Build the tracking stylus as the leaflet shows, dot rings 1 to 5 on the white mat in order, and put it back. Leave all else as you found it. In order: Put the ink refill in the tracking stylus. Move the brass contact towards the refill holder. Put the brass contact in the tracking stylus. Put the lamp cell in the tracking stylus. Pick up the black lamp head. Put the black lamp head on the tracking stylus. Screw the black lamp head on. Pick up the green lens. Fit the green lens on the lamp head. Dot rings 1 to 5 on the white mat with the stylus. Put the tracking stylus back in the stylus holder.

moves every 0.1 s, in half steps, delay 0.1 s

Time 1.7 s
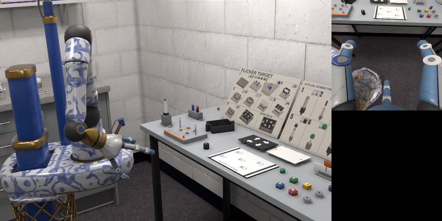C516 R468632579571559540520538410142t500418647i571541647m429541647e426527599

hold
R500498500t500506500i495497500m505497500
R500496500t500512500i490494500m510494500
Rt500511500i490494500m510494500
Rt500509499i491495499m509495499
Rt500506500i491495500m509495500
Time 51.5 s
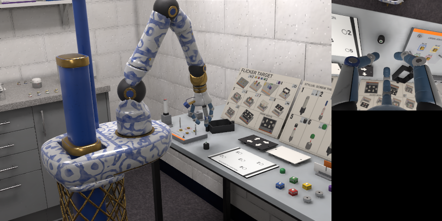C516 R540639679508599508483494598040t500473646i524514647m475514647e502509636

R501554491487498511500
R499528498
R500510500
hold
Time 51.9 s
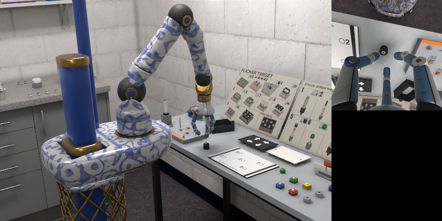C516 R540649676500600500482500598040t500473646i524514647m475514647e516517640

hold
hold
R502514495
R505530490
R507540489
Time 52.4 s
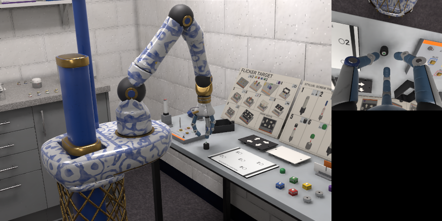C516 R540651676500600500481500598040t500473646i524514647m475514647e516518640

R505540492e528526511
R503538497
R502534499t500502500i498499500m502499500
R500522500t500504500i496498500m504497500
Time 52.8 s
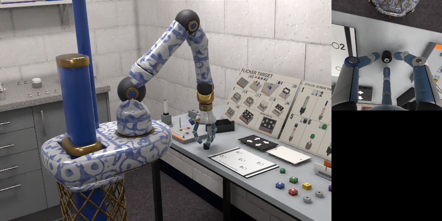C516 R541659674500600500482500598040t500473646i524514647m475514647e522523643

R497512499t500504500i496498500
R499506498t500504500i496498500m504497500
R500504500t500504500i496497500m505498500
Rt500504500i496497500m505498500
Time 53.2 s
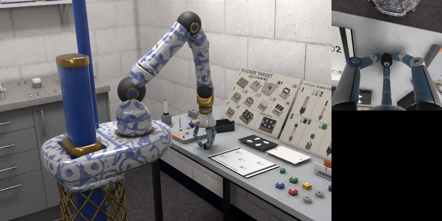C516 R541662674500600500482500598029t500478646i519511647m480511647e524525645

Rt500504500i496497500m505498500
Rt500499500i499500500m505497500
Rt500502499i496498498m504498498
R501496502t500508497i490494495m509494495
R503478503500498500500t500510496i487493494m511494494
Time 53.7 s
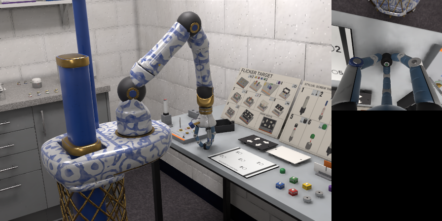C516 R541662674500600500482500598024t500479647i518510647m484509647e524525645

R505452507501494497500i488493494
R504428516504490492500
R502412529508486486500t500509496m511493494
R494408545514482480500t500511496i487492493m513492493
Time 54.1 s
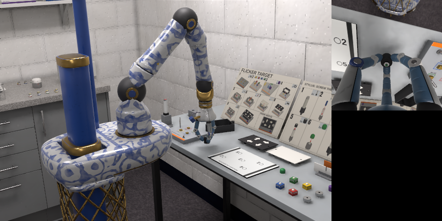C516 R542653676503600501478499597022t500481646i516509646m484509647e518519642

R485412557518478474500t500512495i485491492m514492492
R472422568520474473500t500512494i485490491m515491491
R465432577521474475500t500512494
R460444581519474478500
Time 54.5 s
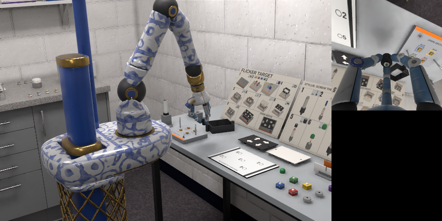C516 R540634688519597514463494593021t500481646i516509646m485509646e500508640

R455452585517472483500
R452460589512470491500
R451466591506470498500
R450472594502470499500
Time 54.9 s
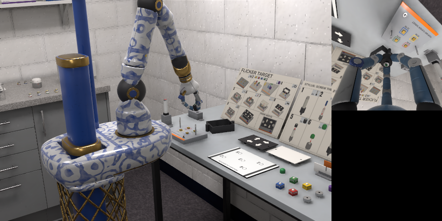C516 R531623706527592529444490582021t500481646i516509646m485509646e487503643

R448478594498470501500
R446482595493472505500
R445486598486472509500e565532542
R445490598477472513500
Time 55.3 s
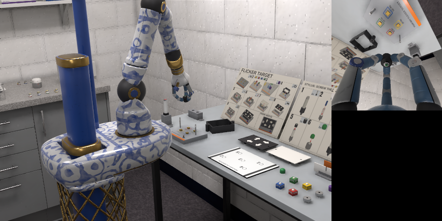C516 R520618726520593532428492569021t500481646i516509646m485509646e492506648

R445494598471474513500
R443498598471476513500
R443504598470478511500
R446510595473482508500
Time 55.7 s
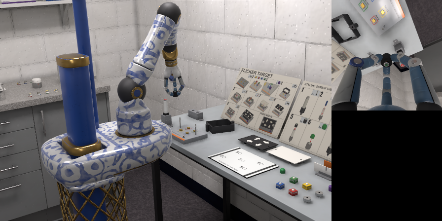C516 R508617746506599516417496556021t500481646i516509646m485509646e506518664

R450514587479484506500
R461516568488490502500
R475514546496494501500
R488508524
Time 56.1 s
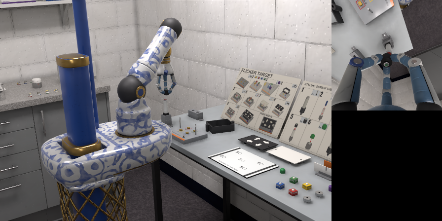C516 R498620764500600499411500546021t500481646i516509646m485509646e506534687

hold
R501500502
R502498499502500499500
hold
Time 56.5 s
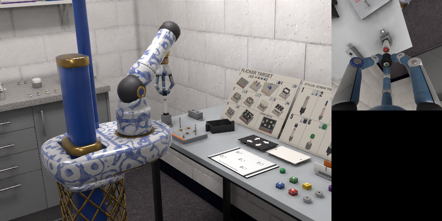C516 R496621767500600500411500545021t500481646i516509646m485509646e505536689

hold
hold
R501506491t500513494i486489492m514491492
R502514482
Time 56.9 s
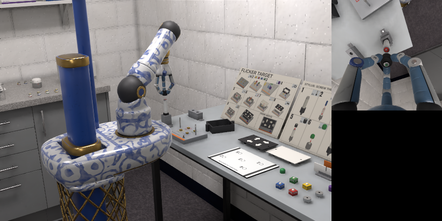C516 R496621767500600500411500545021t500481646i516509646m485509646e505536689

R503518484
R502518489
R502516495
R501512497500492500500
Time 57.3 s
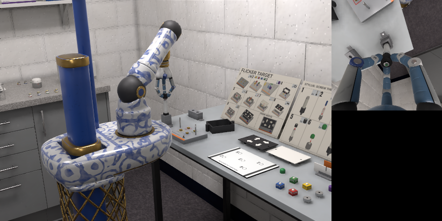C516 R497625764500600500411500545021t500481646i516509646m485509646e506535688

R499508498500458500500
R500506496500418500500e525518497
R501504497500398500500
R505504502500394500500
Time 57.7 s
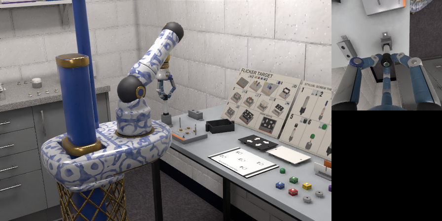C516 R497627763500600500400500508021t500481646i516509646m485509646e508537688

R500500504500392500500
R497500503500394500500
R494500500501394502500
R494500496500394500500e523524498
